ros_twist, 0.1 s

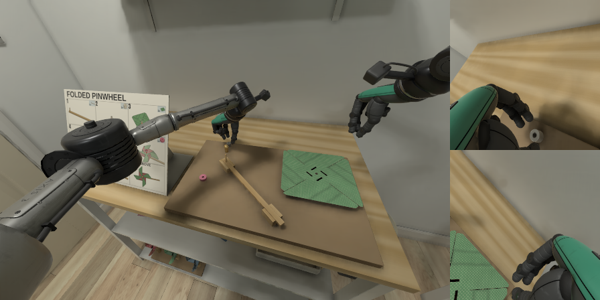R 653 -181 170, 0 1 -100, 97 24 0, 7, tips 15 33 124, 24 52 126, 7 57 126, -10 40 66, -22 39 60. L 701 189 57, -1 0 -100, -63 -78 1, 29, tips 15 -25 124, 24 -69 125, 6 -69 125, -10 -40 66, -22 -39 60. Base. Head 17 26. Camera 198 27 439, 72 26 -64, 28 -96 -7

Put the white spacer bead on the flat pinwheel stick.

right_twist: {linear: {x: 0.000, y: 0.000, z: 0.000}, angular: {x: 0.00, y: 0.00, z: 0.00}}
right_gripper: {position: 0.000}
right_thumb: {thumb_x: 0.008, thumb_y: 0.014, thumb_z: 0.000}
right_index: {index_x: 0.000, index_y: 0.000, index_z: 0.000}
right_middle: {middle_x: 0.002, middle_y: -0.026, middle_z: 0.000}
right_ring: {ring_x: 0.000, ring_y: 0.000, ring_z: 0.000}
right_little: {little_x: 0.000, little_y: 0.000, little_z: 0.000}
left_twist: {linear: {x: 0.000, y: 0.000, z: 0.000}, angular: {x: 0.00, y: 0.00, z: 0.00}}
left_gripper: {position: 0.029}
left_thumb: {thumb_x: 0.000, thumb_y: 0.000, thumb_z: 0.000}
left_index: {index_x: 0.000, index_y: 0.000, index_z: 0.000}
left_middle: {middle_x: 0.000, middle_y: 0.000, middle_z: 0.000}
left_ring: {ring_x: 0.000, ring_y: 0.000, ring_z: 0.000}
left_little: {little_x: 0.000, little_y: 0.000, little_z: 0.000}
cmd_vel: {linear: {x: 0.000, y: 0.000}, angular: {z: 0.00}}
head: {pan: 0.00, tilt: 0.00}
